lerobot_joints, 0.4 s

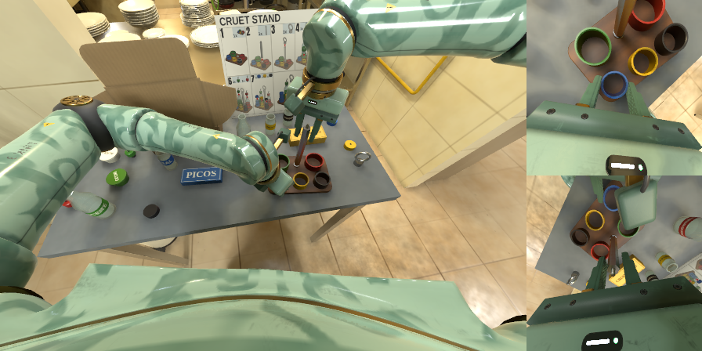R joints 113 26 -104 103 -107 96 -111, 465 -88 147, 0 0 -100, 42 91 0, 28. L joints 84 19 -97 121 76 -90 89, 388 -30 37, 31 -29 -91, -70 -72 -1, 44. Torso joints 310. Base. Camera 145 3 470, 51 2 -86, 4 -100 0
{"right_j1.pos": 113.5, "right_j2.pos": 26.2, "right_j3.pos": -104.3, "right_j4.pos": 102.5, "right_j5.pos": -107.1, "right_j6.pos": 95.5, "right_j7.pos": -110.7, "right_grip.pos": 25, "left_j1.pos": 83.9, "left_j2.pos": 18.9, "left_j3.pos": -97.4, "left_j4.pos": 121.3, "left_j5.pos": 76.3, "left_j6.pos": -89.6, "left_j7.pos": 89.2, "left_grip.pos": 40, "t1.pos": 309.9, "forward.pos": 0.0, "left.pos": 0.0, "turn_left.pos": 0.0}

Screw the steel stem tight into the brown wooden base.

{"right_j1.pos": 114.6, "right_j2.pos": 25.9, "right_j3.pos": -105.8, "right_j4.pos": 102.4, "right_j5.pos": -105.5, "right_j6.pos": 94.0, "right_j7.pos": -131.8, "right_grip.pos": 0, "left_j1.pos": 83.9, "left_j2.pos": 18.9, "left_j3.pos": -97.4, "left_j4.pos": 121.4, "left_j5.pos": 76.4, "left_j6.pos": -89.7, "left_j7.pos": 89.4, "left_grip.pos": 31, "t1.pos": 310.0, "forward.pos": 0.0, "left.pos": 0.0, "turn_left.pos": 0.0}
